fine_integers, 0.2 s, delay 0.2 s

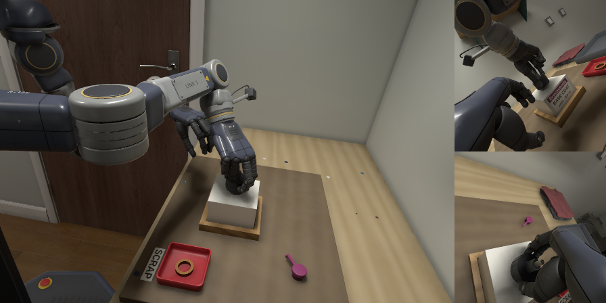R 591 -40 128, 0 0 -100, 51 -86 0, 40, tips 11 19 124, 24 74 125, 6 74 125, -10 43 56, -22 42 51. L 504 96 125, 38 -43 -82, -53 62 -57, 51, tips 14 -14 124, 24 -79 125, 6 -79 125, -10 -40 66, -21 -39 59. Base. Camera 500 -583 514, 10 86 -49, 99 -7 8
59143,-4030,12848,30301,8289,44,4006,1095,1874,12409,2424,7384,12540,621,7377,12495,-1029,4263,5592,-2204,4199,5104,50385,9593,12506,-9794,26315,-8307,5053,1450,-1373,12428,2357,-7925,12549,598,-7928,12509,-1000,-4040,6604,-2119,-3938,5909,0,0,0

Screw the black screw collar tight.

59227,-3968,12870,31113,4173,11,2443,2383,5286,11408,2119,5789,12143,609,6066,12089,-1048,4286,5572,-2152,4170,5041,50413,9575,12483,-9801,26320,-8311,5079,1461,-1347,12464,2388,-7929,12594,531,-7927,12563,-1005,-4059,6578,-2089,-3942,5915,-4,12,0
